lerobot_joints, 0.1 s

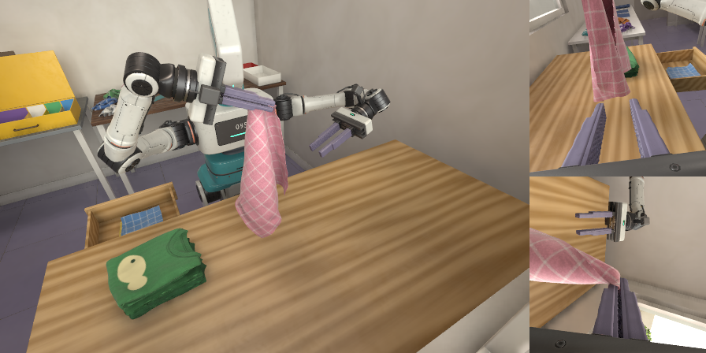R joints 109 35 -56 69 -50 80 -118, 500 -57 1237, 13 92 -38, 6 38 93, 2. L joints 101 67 -82 99 -29 65 -57, 450 136 1035, 5 -92 -39, -100 -6 1, 36. Torso joints 194. Base. Camera 1014 -312 1450, -74 34 -59, 45 89 -6
{"right_j1.pos": 109.1, "right_j2.pos": 35.0, "right_j3.pos": -56.0, "right_j4.pos": 68.8, "right_j5.pos": -50.0, "right_j6.pos": 79.6, "right_j7.pos": -117.8, "right_grip.pos": 1, "left_j1.pos": 100.7, "left_j2.pos": 66.7, "left_j3.pos": -82.2, "left_j4.pos": 99.5, "left_j5.pos": -28.5, "left_j6.pos": 64.8, "left_j7.pos": -57.0, "left_grip.pos": 28, "t1.pos": 193.7, "forward.pos": 0.0, "left.pos": 0.0, "turn_left.pos": 0.0}

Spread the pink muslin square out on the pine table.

{"right_j1.pos": 108.8, "right_j2.pos": 33.0, "right_j3.pos": -55.2, "right_j4.pos": 65.1, "right_j5.pos": -48.2, "right_j6.pos": 82.8, "right_j7.pos": -121.2, "right_grip.pos": 0, "left_j1.pos": 100.3, "left_j2.pos": 66.1, "left_j3.pos": -81.8, "left_j4.pos": 98.6, "left_j5.pos": -27.5, "left_j6.pos": 66.2, "left_j7.pos": -58.2, "left_grip.pos": 28, "t1.pos": 193.7, "forward.pos": 0.0, "left.pos": 0.0, "turn_left.pos": 0.0}
